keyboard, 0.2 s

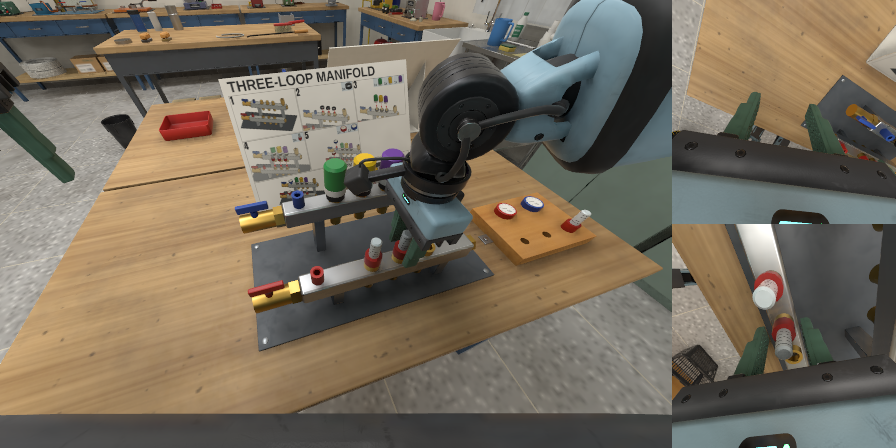R 106 289 206, -1 100 0, -25 0 97, 40. L -329 144 188, 0 100 0, 82 0 57, 56. Base. Head 0 49. Camera 407, 0 75 66, 100 0 0

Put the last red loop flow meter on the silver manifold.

R> r3
